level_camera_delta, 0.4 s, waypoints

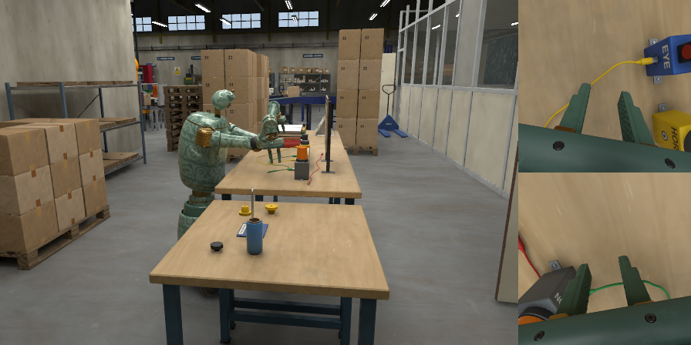R 86 435 2074, 15 99 -4, -95 15 28, 34. L 161 377 2843, 28 91 32, 87 -9 -48, 34. Base. Camera 1406, 0 23 97, 100 1 0

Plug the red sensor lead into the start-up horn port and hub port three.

R501501500499500500500 L500500500501500500499 B503497495
